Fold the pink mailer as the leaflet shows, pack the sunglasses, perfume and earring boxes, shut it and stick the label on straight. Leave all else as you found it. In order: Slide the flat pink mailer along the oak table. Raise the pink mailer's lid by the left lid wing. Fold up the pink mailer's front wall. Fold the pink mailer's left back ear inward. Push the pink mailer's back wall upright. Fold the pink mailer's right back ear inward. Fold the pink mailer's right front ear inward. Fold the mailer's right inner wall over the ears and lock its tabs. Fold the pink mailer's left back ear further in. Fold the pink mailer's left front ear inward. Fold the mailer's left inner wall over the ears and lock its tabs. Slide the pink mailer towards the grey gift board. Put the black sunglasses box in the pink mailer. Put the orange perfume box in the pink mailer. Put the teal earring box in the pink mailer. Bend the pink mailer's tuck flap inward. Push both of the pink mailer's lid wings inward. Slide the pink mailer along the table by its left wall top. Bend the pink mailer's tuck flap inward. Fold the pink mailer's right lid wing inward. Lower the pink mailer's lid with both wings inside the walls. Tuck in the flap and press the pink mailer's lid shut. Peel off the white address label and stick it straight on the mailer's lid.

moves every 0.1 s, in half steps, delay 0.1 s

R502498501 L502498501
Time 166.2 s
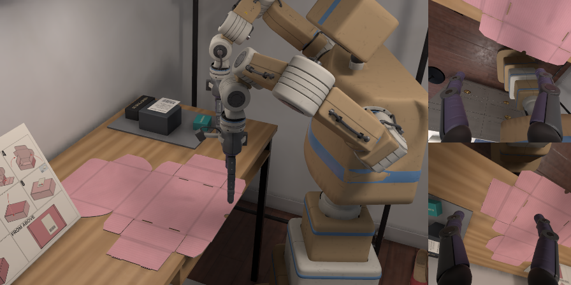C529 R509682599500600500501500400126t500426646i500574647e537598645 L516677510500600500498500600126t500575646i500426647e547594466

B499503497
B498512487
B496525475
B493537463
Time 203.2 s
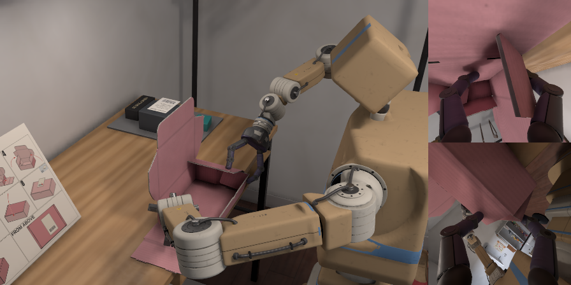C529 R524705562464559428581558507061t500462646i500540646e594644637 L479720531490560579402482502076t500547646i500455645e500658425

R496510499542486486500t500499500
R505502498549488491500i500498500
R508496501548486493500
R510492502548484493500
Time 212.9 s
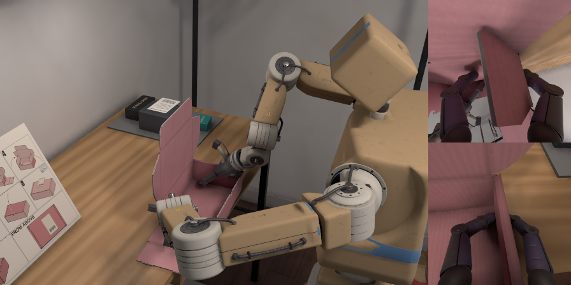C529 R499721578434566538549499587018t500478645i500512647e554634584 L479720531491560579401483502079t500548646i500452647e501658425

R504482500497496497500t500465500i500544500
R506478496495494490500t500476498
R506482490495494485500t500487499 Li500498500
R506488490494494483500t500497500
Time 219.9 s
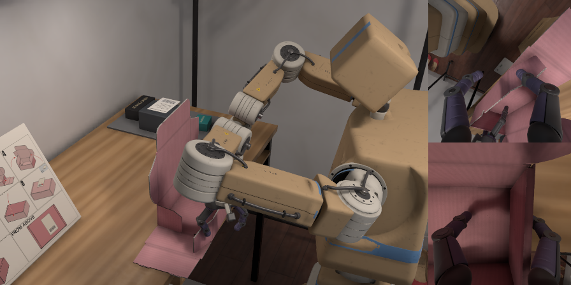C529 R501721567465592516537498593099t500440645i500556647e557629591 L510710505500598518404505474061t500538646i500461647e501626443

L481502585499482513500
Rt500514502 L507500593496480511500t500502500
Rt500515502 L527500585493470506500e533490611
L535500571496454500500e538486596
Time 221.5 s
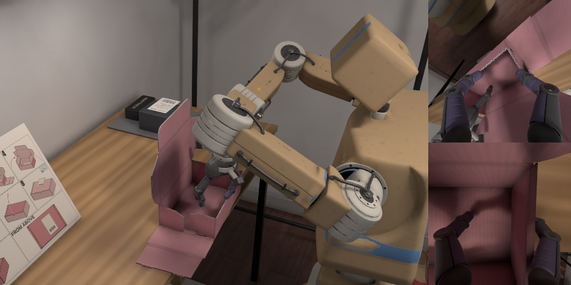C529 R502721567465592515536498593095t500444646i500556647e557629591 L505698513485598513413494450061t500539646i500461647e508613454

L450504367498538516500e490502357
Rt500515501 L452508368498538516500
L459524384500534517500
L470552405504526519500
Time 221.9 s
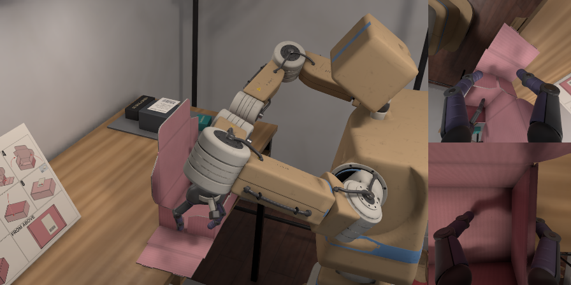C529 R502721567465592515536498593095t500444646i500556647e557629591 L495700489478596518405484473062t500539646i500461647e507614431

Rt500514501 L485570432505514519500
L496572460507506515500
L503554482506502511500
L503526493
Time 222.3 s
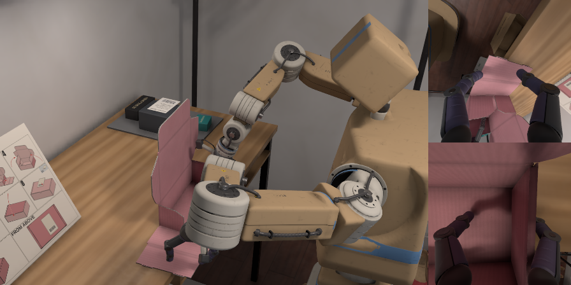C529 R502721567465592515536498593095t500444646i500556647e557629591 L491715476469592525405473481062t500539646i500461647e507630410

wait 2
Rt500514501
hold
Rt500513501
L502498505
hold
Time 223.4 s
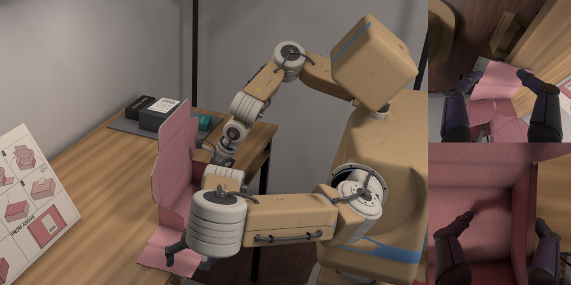C529 R502721567465592515536498593095t500444646i500556647e557629591 L491716476468591526406473481062t500539646i500461647e507631410

Rt500513502 L494536493511488528500
L481524499509490523500
L475500503
L476476506502500501500
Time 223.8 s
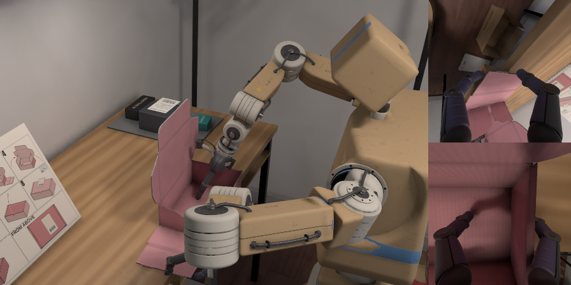C529 R502721567465592515536498593096t500443646i500556647e557629591 L488723475450582528414458471062t500540646i500461647e505639411

Rt500513501 L486452508503504493500
L496438511502504488500
L501426520501506485500i500501500
L504420529499508480500i500502500
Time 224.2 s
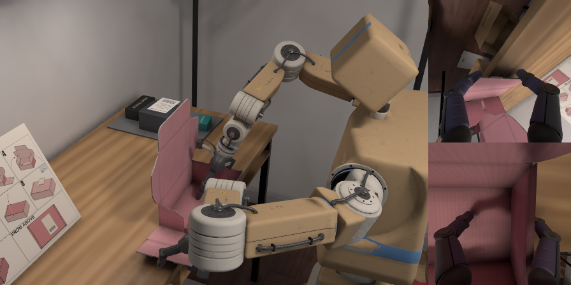C529 R502721567465592515536498593096t500444646i500556647e557629591 L485715476454584530412462472063t500540646i500460647e508635407

L509422544499514480500
L513426556496520481500i500503500
L515440568496526481500e495454547
Rt500512501 L516450577497530480500
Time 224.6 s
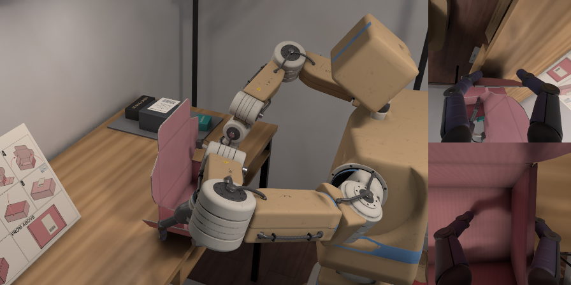C529 R502721567465592515536498593096t500444646i500556647e557629591 L487700484468589533406473481063t500540646i500460647e509625410

L517462579500532478500
L519470580502536477500
L521480581506536479500
Rt500506501 L521486581510536480500
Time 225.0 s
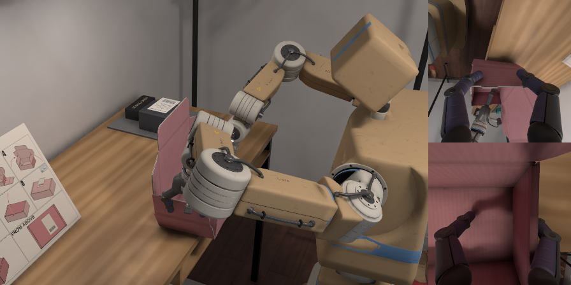C529 R502720568465592516536498593092t500448646i500556647e557628591 L491693500491593536401488505062t500540646i500461647e507619422

Rt500504502 L524496565509538488500
Rt500502501i500497501 L530506539507542498500
Rt500501501 L533512519506544507500
Rt500500501i500496501 L533514508504544512500i500498500
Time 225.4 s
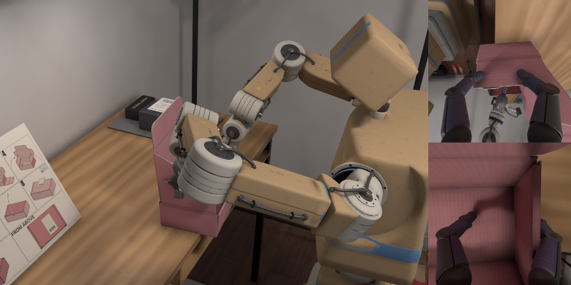C529 R502720568466592516536497593092t500449647i500558646e557628591 L496692513510591540406496533060t500540646i500464646e504620431

Rt500499501 L532514506502546516500t500497500i500498500e500496511
Rt500497501 L531516510500548517500t500495500e501490520
Rt500496501i500496501 L522516509495548518500t500494500
Rt500495501 L516516504493546519500
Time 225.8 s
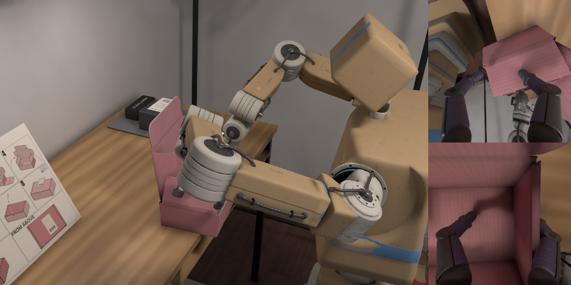C529 R502720569466592516536497593091t500449647i500556647e557628591 L502695514512592538424484563063t500541646i500462647e504619435

Rt500495500 L512516502493544519500
Rt500494500 L510516502490544520500
Rt500493499 L507518503491546518500
Rt500492500i500499500 L503520503489546517500
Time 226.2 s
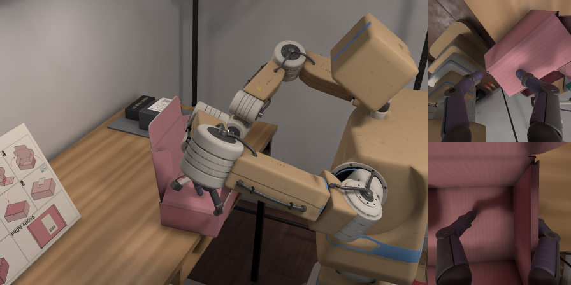C529 R502720569466592517536497593090t500448647i500555647e557628591 L503698514510595530451479584060t500538646i500461647e505616441

Rt500491500 L501520503490546515500t500500501
Rt500491500 L502518501490544515500
Rt500491499i500501500 L499520502491546514500t500501501
Rt500490499 L495520502491546514500
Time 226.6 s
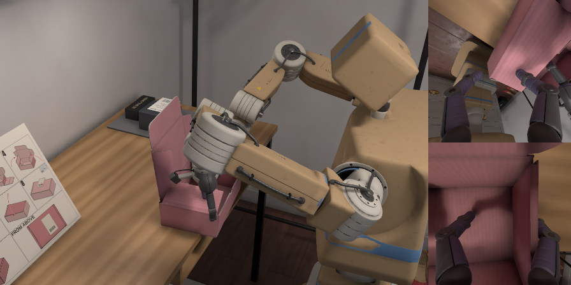C529 R502720569466592517537497593092t500446647i500554647e557628591 L503702515507598520483481597060t500538646i500461647e506615450

Rt500490499 L493522502493542512500t500501500
Rt500489499 L496520500494536510500e509496533
Ri500501500 L498512499495524507500
Rt500489499 Lt500501500
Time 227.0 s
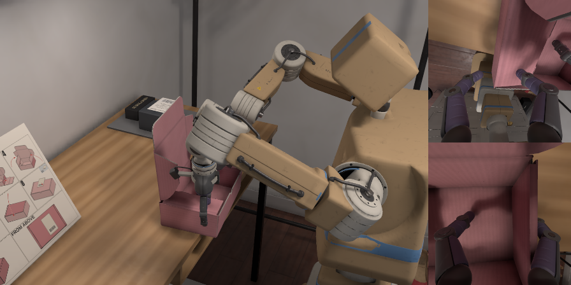C529 R502721569466592517537497593093t500445646i500555647e557628591 L502706515505599514511485598061t500539646i500461647e507614455

Rt500489499
hold
L500500500499502504500t500494500i500506500
Ri500500499 L502506505500514523500t500488500i500512500
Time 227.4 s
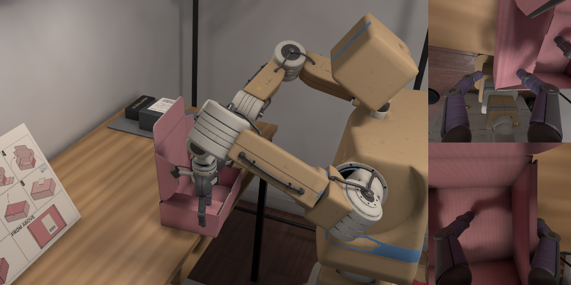C529 R502721569465592517537497593094t500445646i500556647e557628591 L502706515504599513515486598062t500540646i500461647e508614456

L503514510498524544500t500488500i500512500
L495526518494518549500t500491500i500508500
Rt500489499 L483538523489508545500t500492498i500511498
Rt500489499 L471540519491500540500i500508498
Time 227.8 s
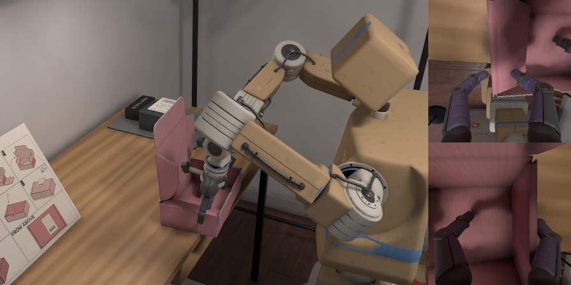C529 R502721569465592517537497593094t500445646i500556646e557628591 L501709518481597512529493595039t500528646i500472647e511612463

Rt500489499 L463538514496498537500
Rt500489499 L460528510502498533500t500496500i500510498
Ri500500501 L460524508502498533500t500495499i500511497
L463518507501498530500t500494499i500512497e504540536
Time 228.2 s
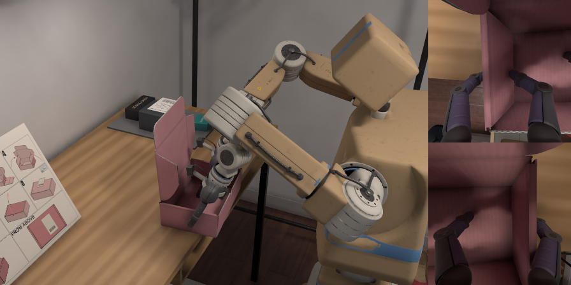C529 R502721569465592517537497593095t500444646i500556646e557628591 L493717521457590509529505596033t500524645i500475646e515617477

L464514505502498529500t500493499i500513497e497550529
L466510506503496527500t500494499i500514497e497548525
L472508506501496524500t500493499i500514496e505540527
Rt500489499 L477506509501498520500
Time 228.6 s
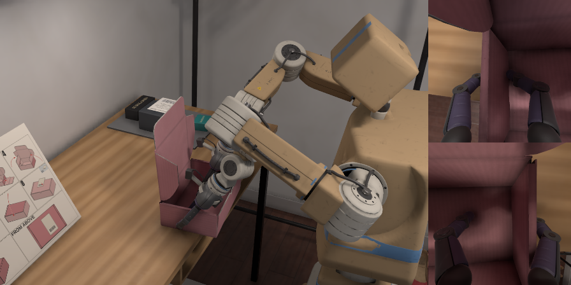C529 R502721569465592517537497593097t500442646i500556647e557629591 L485720523438578508525510596024t500519644i500479645e516627485

L482504508503498514500t500498500i500510498
Rt500495500 Lt500501501i500508499
Rt500498501 L494500504501498503500t500502501i500506499
Rt500500501 L497500501t500502501i500505499
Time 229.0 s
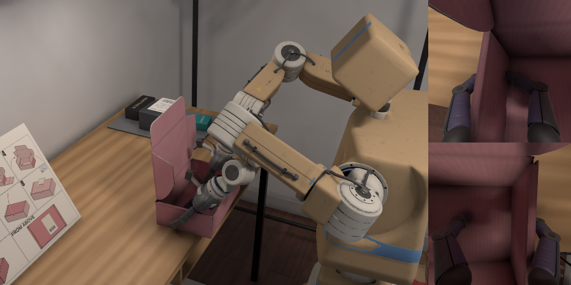C529 R502721569465592517537497593103t500437645i500556647e557629591 L482720524432573509523510597025t500519645i500478646e517629487

Rt500501501 Lt500502500i500504499
Rt500502501 Lt500499500i500507498
Rt500503501 L498500499505498504500t500491497i500518494
Rt500504501 L497498497509498505500t500483493i500528488
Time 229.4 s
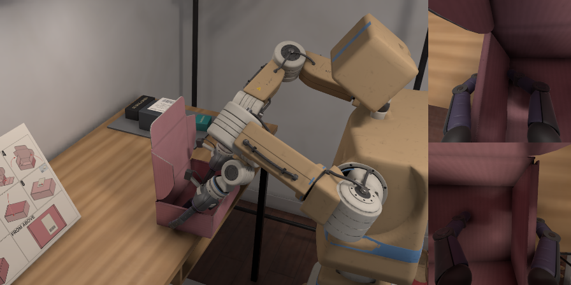C529 R502721569465592516537498593102t500437646i500556647e557629591 L481720524431572508523511597028t500522646i500477646e517629487

Rt500505501 L495496496510500506500t500483493i500528488
Rt500506501 L495494496512498509500t500483493i500529487
Rt500504501i500499500 L495492496510498508500t500483493i500529487
Rt500507501i500492501 L495492496508498507500t500482493i500529487
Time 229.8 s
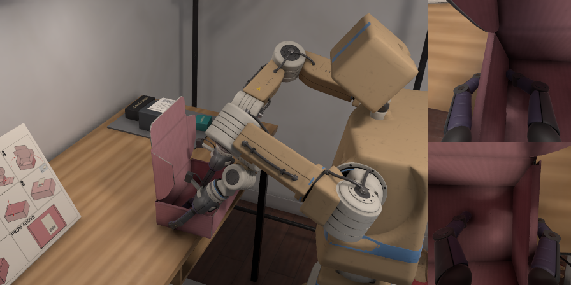C529 R501721568465592516537498593100t500439646i500556647e557629591 L480720523428568513522504598019t500518644i500483645e516630486

Rt500508501i500491500 L494492498508498507500t500482493i500529486
Rt500509501i500491500 L496490499507500505500t500481492i500529485
Rt500509501i500493500 L498490499505500504500t500482492i500530484
Rt500510501i500494500 Lt500486494i500529484
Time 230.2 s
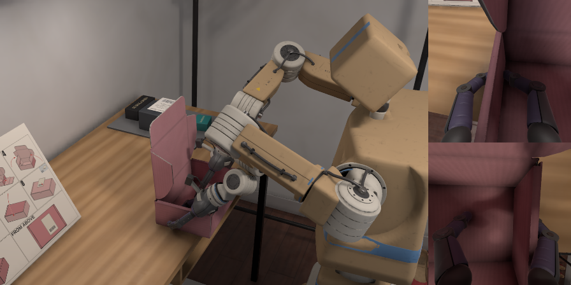C529 R501721568465592516537498593091t500441646i500548647e557629591 L479720522426565516522500598003t500509642i500489644e515630486

Rt500508501i500497500 Lt500485493i500531482
Rt500507501i500500501
Rt500506501i500502500 L501492503500500500500t500487494i500528485
Rt500505501i500503500 L502494501500504500500t500490496i500523489
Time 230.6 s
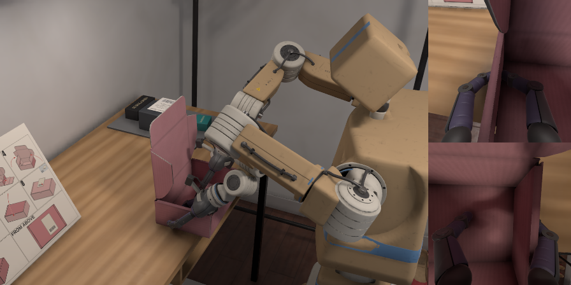C529 R501721569465592517537497593090t500441645i500548647e557629591 L479720522425565516522500598003t500509643i500489645e516630486

L504496500500508500500t500493497i500519491
Rt500504501i500501500 L504496500500510500500t500495498i500516492
Ri500501500 L504500500502512501500t500496498i500514493
L504504500t500497499i500513494
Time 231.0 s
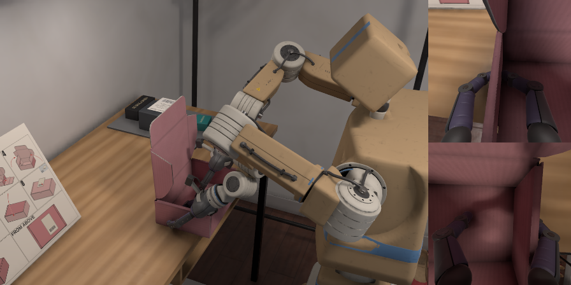C529 R501721569465592517537497593093t500441645i500551647e557629591 L480720522426564521528501596005t500509644i500488645e514630484

L503510499t500498499i500513494e487516489
Rt500504501 L503512499t500499500i500513495e485522488
L503516499i500512495e485524488
L503520499t500500501e487524489
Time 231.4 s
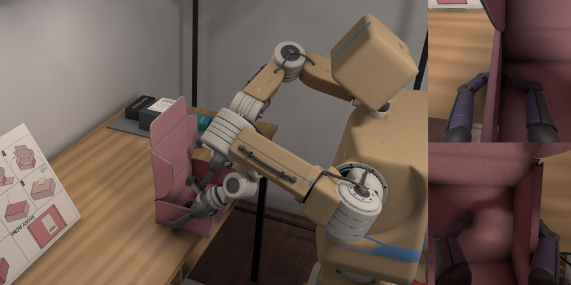C529 R502721569465592517537497593094t500441645i500551646e557629591 L480720523426565520528501596005t500509644i500487645e513631484

L503522499t500498499i500511496
L501522498
R506512500 L501520496
R503500503510498497500 L500508496i500512496
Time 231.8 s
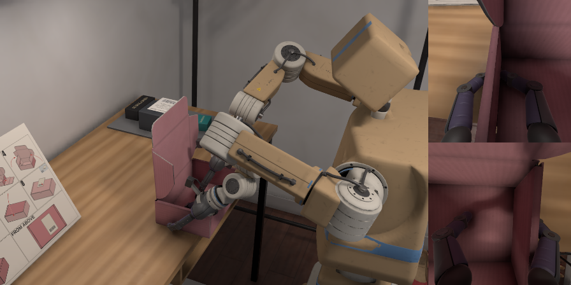C529 R502721569465592517537497593094t500440645i500551646e557629591 L480722523427566519527502596006t500508643i500486646e512633483

R495486509511496500500 L500498496
R480478518514498509500
R468476522514498520500t500501500i500505500 L501498496t500496499
R464484522512498524500t500499500 Li500509497
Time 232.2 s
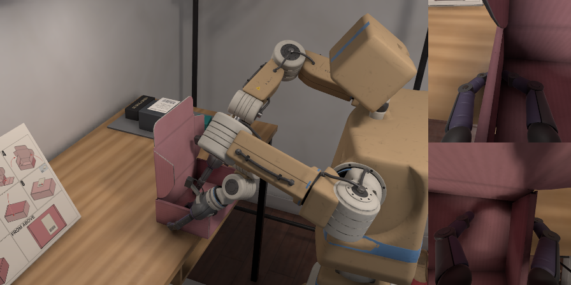C529 R498718572461590521537494593090t500445646i500551646e557627590 L480721523427565521528501596005t500510644i500488645e512633483

R463490524512498524500i500504500 Lt500495498
R477494515509498516500 Lt500495498
R493496506 Li500511496
L503500497502502501500
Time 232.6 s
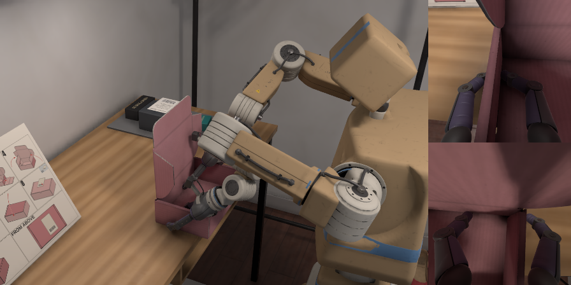C529 R492716575449582526535493593098t500441646i500556647e557628590 L479721523427565521529501596005t500509644i500487646e512633482

Rt500503500
hold
Rt500504500
B502494504
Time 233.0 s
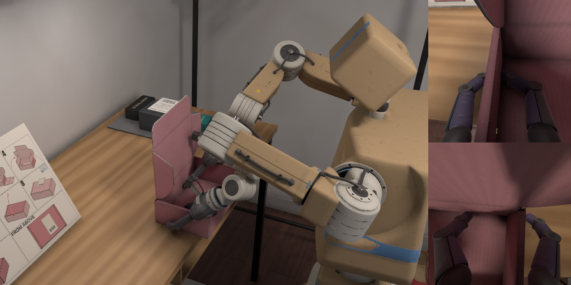C529 R492717575448582526535493593097t500442646i500556647e557628590 L479721523427565521529501596005t500509644i500487646e512633482

Rt500504501 B506484510
B510473518
B514462525
B518453531
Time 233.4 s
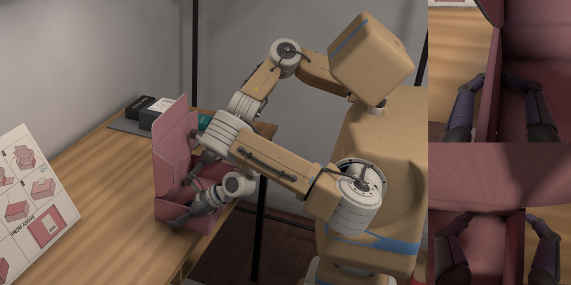C529 R489716579448582524532492595096t500443646i500556647e555628595 L479721526426565519525501597005t500509644i500487646e513633486

B521446536
Li500512495 B522441539
Rt500502500 B523439540
B524439540
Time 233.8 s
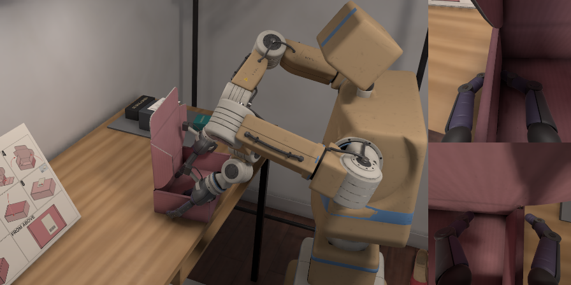C529 R481717594445582518520492598095t500445646i500556647e543628618 L477721539425565510513501599005t500508644i500487646e516633504

B523440540
Rt500501500 B521444537
B519450532
B516460526
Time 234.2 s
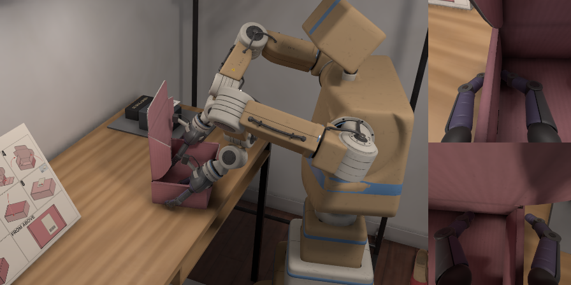C529 R473717604444582512511493599094t500445646i500556647e534628632 L475721550424565502504501600005t500509644i500487646e516633517

Rt500500501 B512469520
Rt500499500 B507480513
B503491506
hold
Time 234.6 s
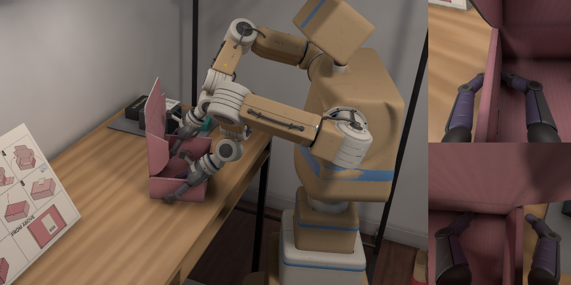C529 R468717610443582509505493600095t500444646i500556647e526628642 L473721555424565498498501600005t500508644i500487646e516632526

hold
hold
hold
hold
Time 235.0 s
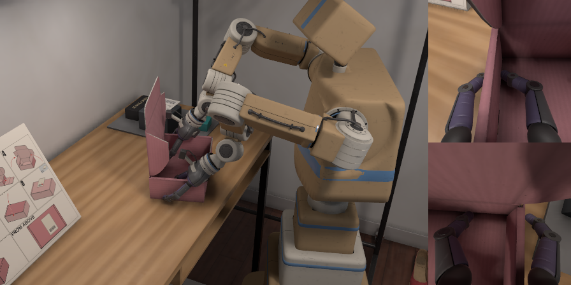C529 R468717609443582509506492600096t500444646i500556647e526628643 L473721555424565498498501600005t500509644i500487646e516633526

hold
L503496499500500500500t500498499i500506498
R503496499 L503494499t500499500i500501500
R506494500 L502488501t500502500i500498500
R511494500 L504480500t500504500i500496500
